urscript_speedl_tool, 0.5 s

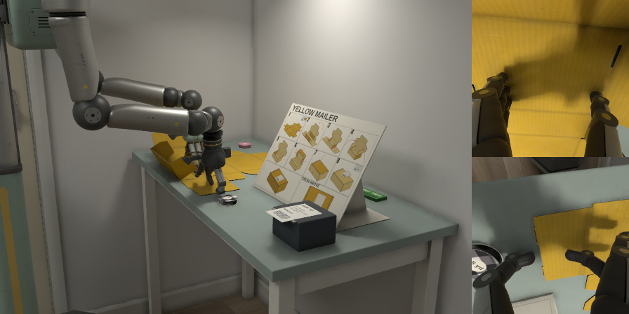R -68 515 1493, 3 99 15, -41 -13 91, 44, tips 0 -32 129, 23 102 130, 0 29 130, -23 103 129. L -155 509 1764, 2 100 0, -43 1 90, 126, tips 0 76 145, 23 -74 146, 0 -74 147, -23 -74 147. Base. Camera 526, 0 27 96, 100 0 0

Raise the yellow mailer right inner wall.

speedl(in_tool([-0.008, 0.000, 0.015, 0.00, 0.00, -0.02]), a=5) # right
rq_move(165) # right
set_thumb([0.000, 0.000, 0.000]) # right
set_index([0.000, 0.000, 0.000]) # right
set_middle([0.000, 0.000, 0.000]) # right
set_ring([0.000, 0.000, 0.000]) # right
speedl(in_tool([0.000, 0.000, 0.000, 0.00, 0.00, 0.00]), a=5) # left
rq_move(17) # left
set_thumb([0.000, -0.003, 0.001]) # left
set_index([0.000, 0.000, 0.000]) # left
set_middle([0.000, 0.000, 0.000]) # left
set_ring([0.000, 0.000, -0.003]) # left
set_base([0.000, 0.000, 0.000])
